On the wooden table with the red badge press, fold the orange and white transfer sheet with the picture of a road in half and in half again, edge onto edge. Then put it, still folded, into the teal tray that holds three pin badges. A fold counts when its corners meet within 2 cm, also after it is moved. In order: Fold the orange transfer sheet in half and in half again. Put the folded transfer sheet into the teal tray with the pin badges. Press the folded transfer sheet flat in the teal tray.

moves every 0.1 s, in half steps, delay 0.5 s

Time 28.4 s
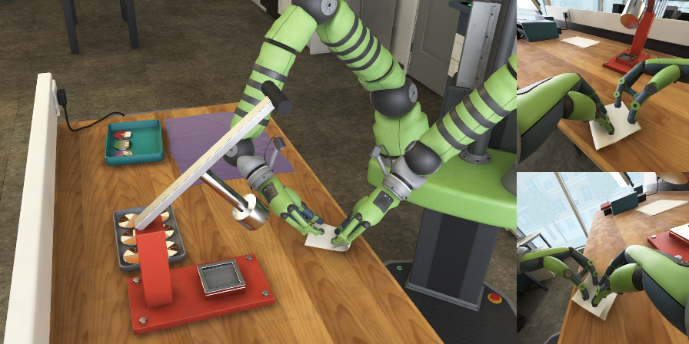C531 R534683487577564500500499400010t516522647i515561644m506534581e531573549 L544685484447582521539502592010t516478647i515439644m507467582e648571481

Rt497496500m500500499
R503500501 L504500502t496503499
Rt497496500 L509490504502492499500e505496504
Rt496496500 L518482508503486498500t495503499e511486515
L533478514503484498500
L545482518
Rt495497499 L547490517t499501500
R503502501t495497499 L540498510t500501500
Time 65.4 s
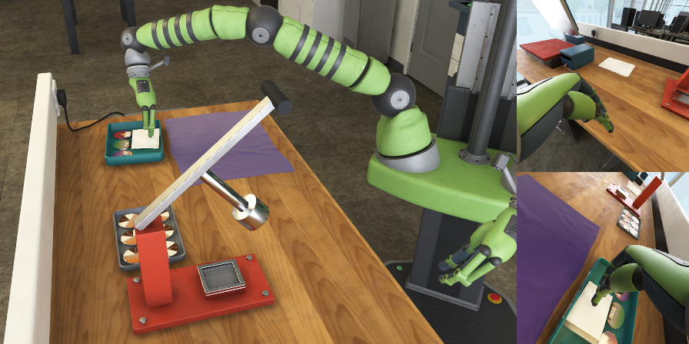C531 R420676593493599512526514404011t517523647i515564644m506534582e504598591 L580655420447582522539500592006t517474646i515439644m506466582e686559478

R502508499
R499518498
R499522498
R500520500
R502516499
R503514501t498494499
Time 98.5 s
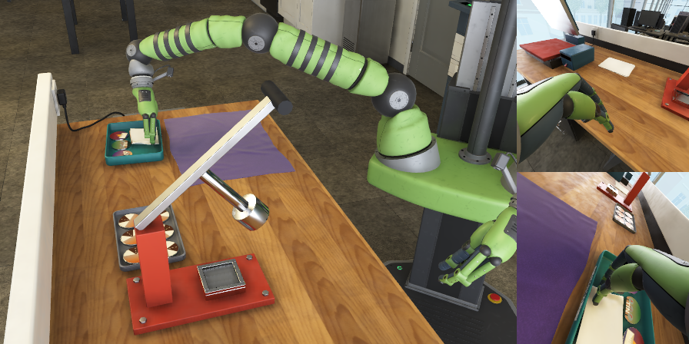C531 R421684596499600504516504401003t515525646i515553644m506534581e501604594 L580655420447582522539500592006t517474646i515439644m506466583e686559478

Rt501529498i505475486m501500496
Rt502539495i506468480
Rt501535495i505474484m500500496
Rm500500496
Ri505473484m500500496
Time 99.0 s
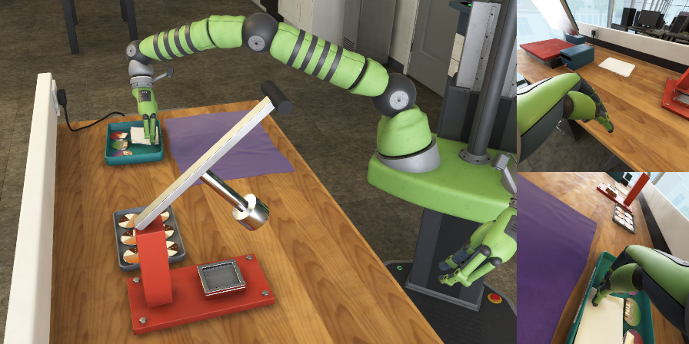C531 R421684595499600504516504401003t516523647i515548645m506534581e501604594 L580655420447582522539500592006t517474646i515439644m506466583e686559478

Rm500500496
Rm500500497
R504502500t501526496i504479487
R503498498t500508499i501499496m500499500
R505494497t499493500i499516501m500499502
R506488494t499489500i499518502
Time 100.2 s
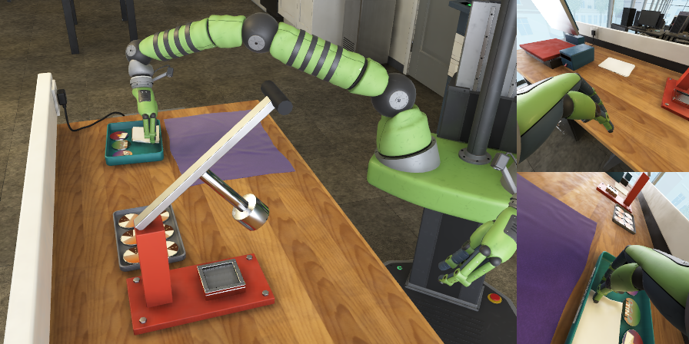C531 R421684595499600504516504401003t516527647i515554643m506534580e501604594 L580655420447582522539500592006t517474646i515439644m506466583e686559478

R503456498
hold
R503486501
Rt499500499m500501500
hold
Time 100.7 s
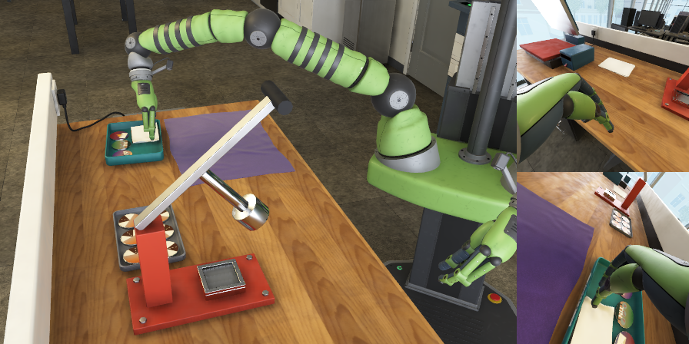C531 R422677594499600504516504401011t516520647i515561644m506533581e503601594 L580655420447582522539500592006t517474646i515439644m506466583e686559478

hold
R505508518504492500500t499498499m500500501
R505518534509484500500
R508528546512478498500
R506532547514476497500
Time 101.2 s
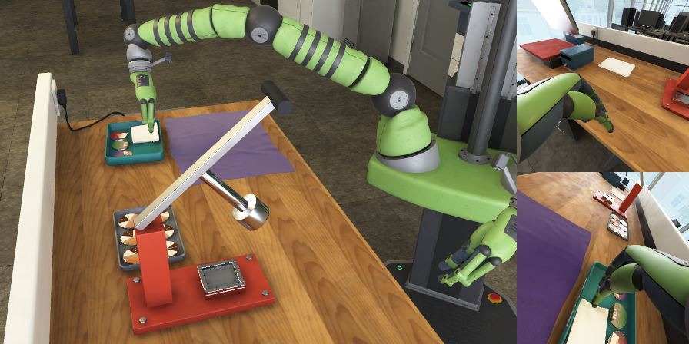C531 R422672594499600504516504401011t516521647i515561644m506533581e504599594 L580655420447582522539500592006t517474646i515439644m506466583e686559478

R507532537
R505532525508488498500
R506528515
R504528507
R504526502
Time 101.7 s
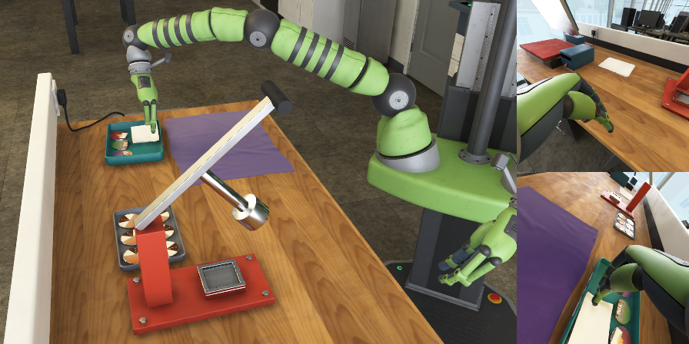C531 R422675598499600508523508403008t516524647i515561644m506534582e502602595 L580655420447582522539500592006t517474646i515439644m506466583e686559478

R503524501
R503524501
R503522501
R503518501
R503512501
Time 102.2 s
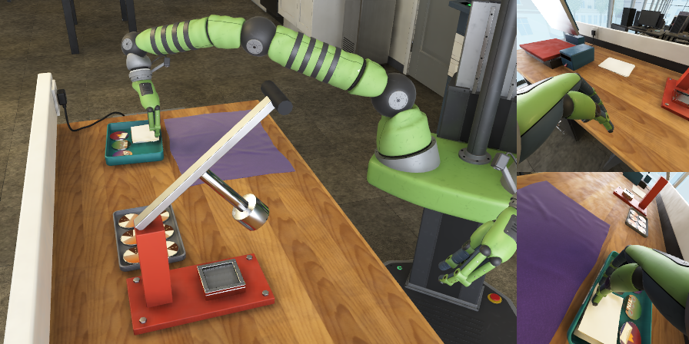C531 R422681603500599512530511405008t516524647i515561644m506534582e500607595 L580655420447582522539500592006t517474646i515439644m506466583e686559478

Rm500500499
Rt498496500
Ri500502501
Rt498496500i500503502
Rt498497500
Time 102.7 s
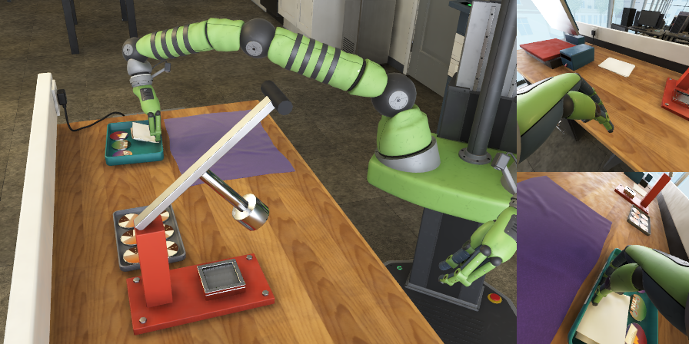C531 R423684602500599512530511405008t516524647i515560643m506534582e500608595 L580655420447582522539500592006t517474646i515439644m506466583e686559478

Rt498497500i499505502
Rt498497500i499505502
Rm501500500
R504508502i499506503
R504500502
R504492502
R503482501t497499499i499507502
R502474499t499501500
R500462496
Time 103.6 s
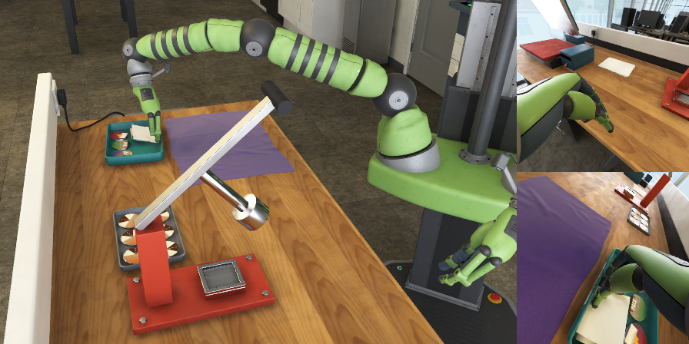C531 R422684602500599512530511405011t515520647i515559643m506533581e500608596 L580655420447582522539500592006t517474646i515439644m506466583e686559478

R499454489i500499500
R496452484497506502500i501496499
R492454477495512503500
R487456468491520505500i501497499
R486458462489526504500
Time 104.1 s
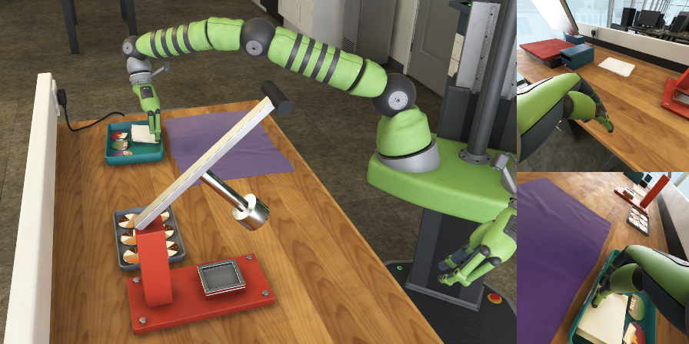C531 R422682602500599512530511405014t516521647i514565645m506533581e500608596 L580655420447582522539500592006t517474646i515439644m506466583e686559478

R488468467490522503500
Rt499499499m500501500
hold
hold
Rm500500501
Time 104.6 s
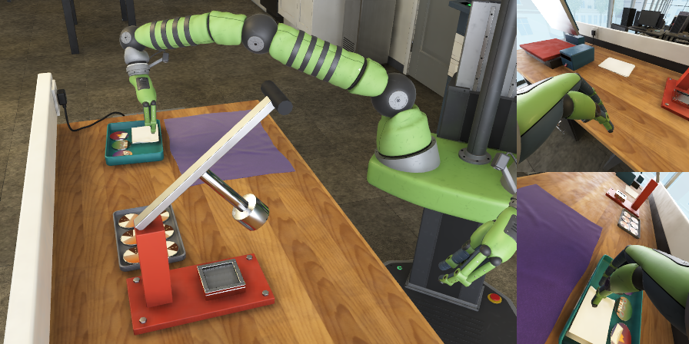C531 R421674598499600510524509403011t516521647i515561644m507533581e501605595 L580655420447582522539500592006t517474646i515439644m506466583e686559478

Rt499498499
R503494501t499497499i499501500
R514470501t499491499i499507500
R530440499t499485498i500512500e526450485
R551416496t499480497i500516500
R569408496t499478496i500517500
R588418496t499481496i500512500m500501500
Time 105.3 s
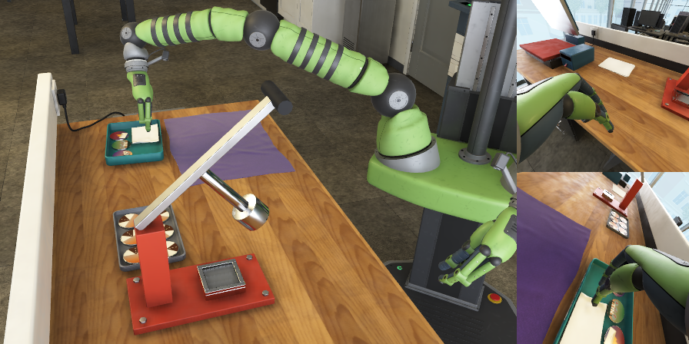C531 R419671595499600506516506402009t516523647i516561644m506533582e502602595 L580655420447582522539500592006t517474646i515439644m506466583e686559478

R605432498
R618442498t499492497
R626448495500500500500t499495498
R631450495m500500499
R633452496
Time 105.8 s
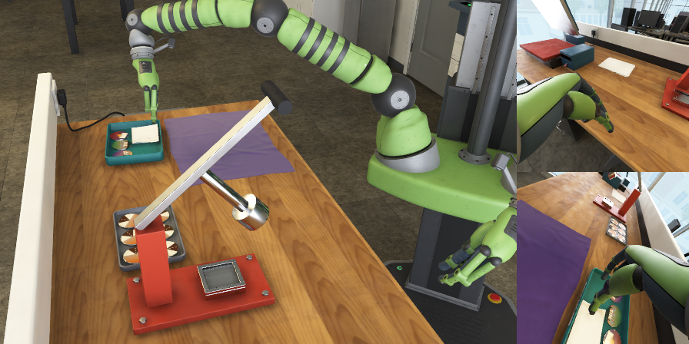C531 R426660594499600506516506402037t517506646i515581644m506533583e507592593 L580655420447582522539500592006t517474646i515439644m506466583e686559478

R633452496
R629454496t499497499
R599464497
hold
R530488499
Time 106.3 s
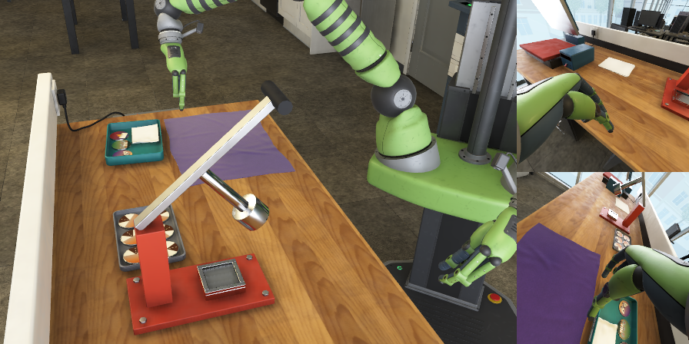C531 R447650594498600506516506402045t516499645i515585644m506534582e526570593 L580655420447582522539500592006t517474646i515439644m506466583e686559478

hold
hold
hold
hold
hold
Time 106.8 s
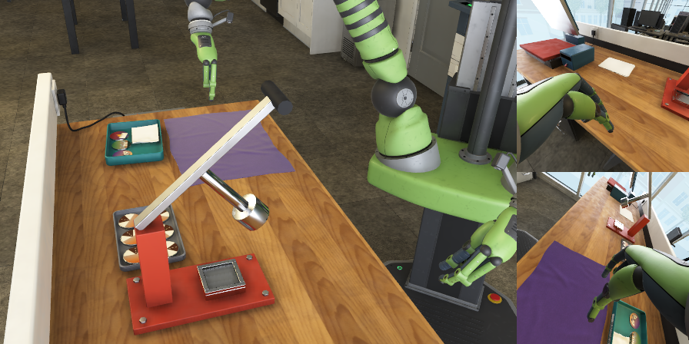C531 R466643593498600506516506402046t516498645i515585644m506534582e546556599 L580655420447582522539500592006t517474646i515439644m506466583e686559478

hold
hold
hold
hold
hold
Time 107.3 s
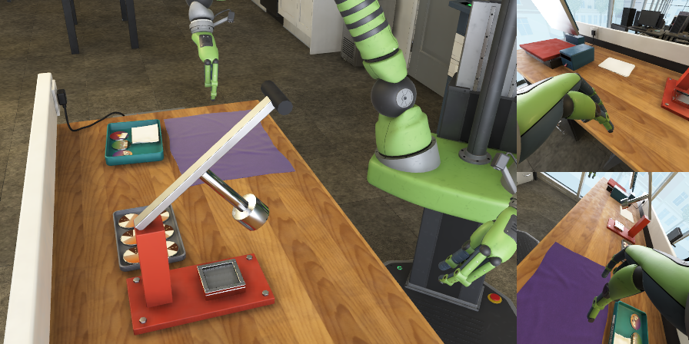C531 R467643593499600506516506402047t516498645i515585644m506534582e547556599 L580655420447582522539500592006t517474646i515439644m506466583e686559478

hold
hold
hold
hold
hold
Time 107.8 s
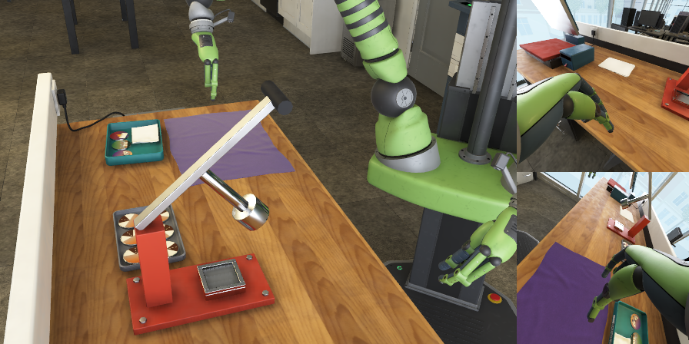C531 R467643593499600506516506402047t516498645i515585644m506534582e547556599 L580655420447582522539500592006t517474646i515439644m506466583e686559478

done
